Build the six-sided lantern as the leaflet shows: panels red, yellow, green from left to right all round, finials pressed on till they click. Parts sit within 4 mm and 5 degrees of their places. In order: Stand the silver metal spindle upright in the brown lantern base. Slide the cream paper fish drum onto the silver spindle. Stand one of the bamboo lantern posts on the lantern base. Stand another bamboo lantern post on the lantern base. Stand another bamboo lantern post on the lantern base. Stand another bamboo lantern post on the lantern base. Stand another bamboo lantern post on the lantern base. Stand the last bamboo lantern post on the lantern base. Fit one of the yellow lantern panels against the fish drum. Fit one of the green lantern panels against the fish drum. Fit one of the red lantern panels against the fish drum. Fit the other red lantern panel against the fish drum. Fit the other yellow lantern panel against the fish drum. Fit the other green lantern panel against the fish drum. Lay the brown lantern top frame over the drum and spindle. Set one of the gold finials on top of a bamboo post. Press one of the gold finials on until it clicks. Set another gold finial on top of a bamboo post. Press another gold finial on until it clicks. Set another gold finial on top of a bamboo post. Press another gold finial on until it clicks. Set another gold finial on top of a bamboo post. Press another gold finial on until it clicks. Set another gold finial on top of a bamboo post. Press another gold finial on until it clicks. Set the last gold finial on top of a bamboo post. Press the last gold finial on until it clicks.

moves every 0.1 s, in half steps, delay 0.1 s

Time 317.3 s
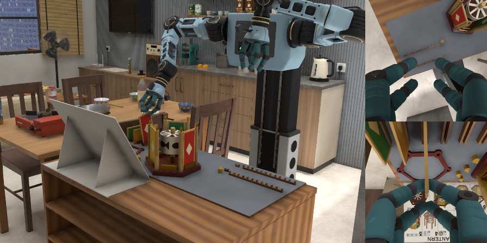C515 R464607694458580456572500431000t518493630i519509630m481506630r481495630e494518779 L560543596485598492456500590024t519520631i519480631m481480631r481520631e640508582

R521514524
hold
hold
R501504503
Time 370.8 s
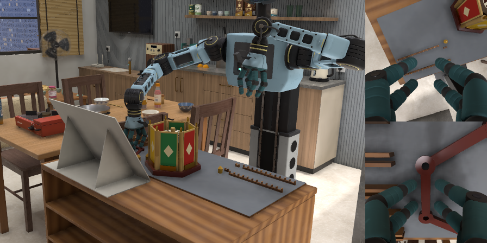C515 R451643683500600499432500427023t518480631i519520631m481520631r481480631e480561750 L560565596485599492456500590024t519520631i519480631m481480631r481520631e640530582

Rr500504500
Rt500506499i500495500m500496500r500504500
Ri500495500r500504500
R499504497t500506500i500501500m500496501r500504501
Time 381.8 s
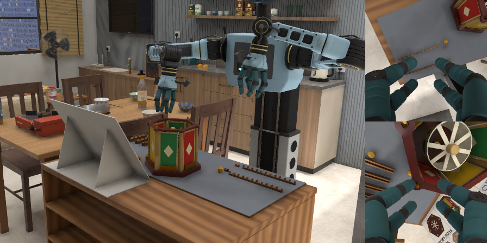C515 R484593645489598485475482405029t518477631i519523631m481523631r481477631e473545728 L560565596485599492456500590024t519520631i519480631m481480631r481520631e641530582

R461508525497454505500
R462510526499454506500
R462510526498454508500
R462510526498452508500
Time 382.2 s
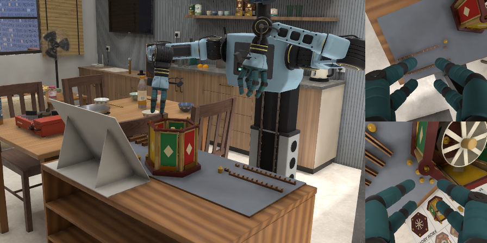C515 R477594649490598481503481402029t518477631i519523631m481523631r481477631e474545735 L560565596485598492456500590024t519520631i519480631m481480631r481520631e641530582

R464508527498452508500
R466508528499452506500
R466508528499452506500
R466510528499452506500
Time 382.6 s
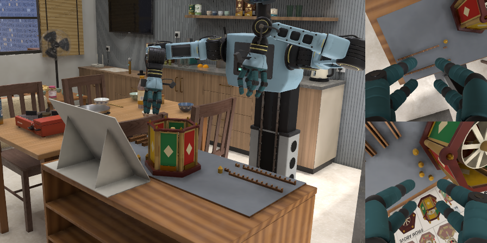C515 R471596653492597477531481407029t518477631i519523631m481523631r481477631e474545742 L560565596485598492456500590024t519520631i519480631m481480631r481520631e641530582

R468510528499454506500
R467510530499454506500
R469508531497454505500
R469508531497452505500
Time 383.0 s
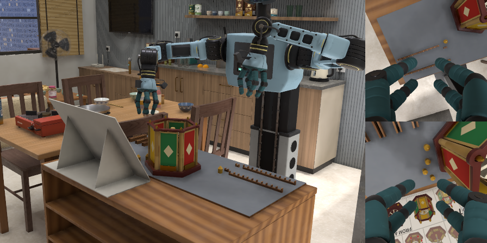C515 R465598657496597475556481419029t518477631i519523631m481523631r481477631e476545747 L560565596485599492456500590024t519520631i519480631m481480631r481520631e641530582

R469508531498452508500
R470510532498452508500
R469510534499452506500
R471510535499452506500
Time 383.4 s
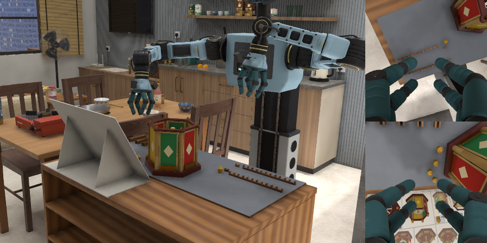C515 R459599662500596473577483439029t518477631i519523631m481523631r481477631e477545752 L560565596485599492456500590024t519520631i519480631m481480631r481520631e641530582

R471510535499454506500
R475512532498454508500
R479516528496454507500
R488522519496452507500
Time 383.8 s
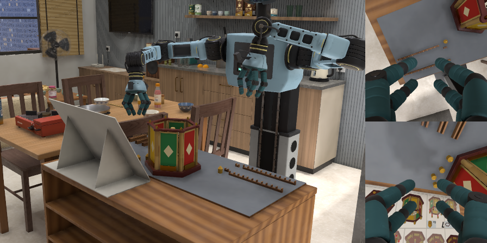C515 R454601668504596472592485462029t518477631i519523631m481523631r481477631e478545755 L560565596485599492456500590024t519520631i519480631m481480631r481520631e641530582

R497526510495452506500
R510534498495452506500
R521540486493454505500
R533548474490454506500
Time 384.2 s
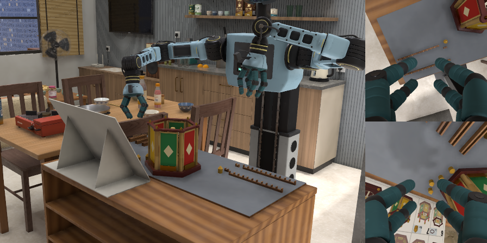C515 R453606670508595472599488490029t518477631i519523631m481523631r481477631e478546756 L560565596485599492456500590024t519520631i519480631m481480631r481520631e640530582

R545552464488454505500
R556558456488454505500e493522470
R564562449487454504500e492524462
R569564448487454504500e492526458
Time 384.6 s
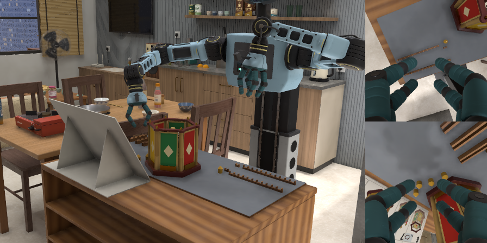C515 R459615664514594469598491518029t518477631i519523631m481523631r481477631e478549753 L560565596485599492456500590024t519520631i519480631m481480631r481520631e640530582

R569566448487456504500
R569564452487456504500
R566560455487458504500
R554550465487466503500
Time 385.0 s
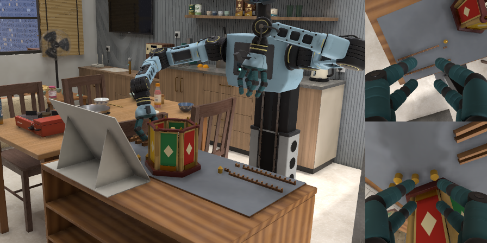C515 R471626655520592467590496544029t518477631i519523631m481523631r481477631e476554745 L560565596485599492456500590024t519520631i519480631m481480631r481520631e640530582

R540536473490474502500
R523520485
hold
hold
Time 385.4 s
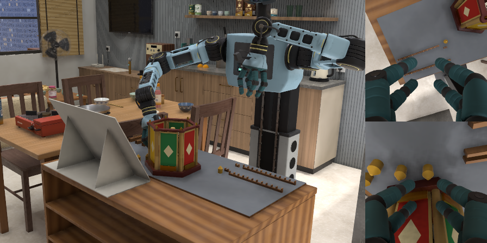C515 R478633650525591466581500559029t518477631i519523631m481522631r481477631e477559741 L560565596485598492456500590024t519520631i519480631m481480631r481520631e640530582

hold
hold
hold
hold
